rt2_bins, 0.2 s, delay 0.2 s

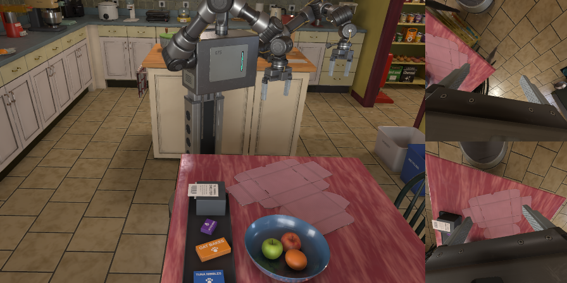R 455 40 350, 0 0 -100, 0 100 0, 110. L 382 508 366, 14 -14 -98, 0 99 -14, 110. Base. Camera 1457 -844 832, -76 44 -48, 49 87 3

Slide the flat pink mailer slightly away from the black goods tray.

0 128 128 128 128 128 128 0 127 133 110 115 116 119 0 128 128 128
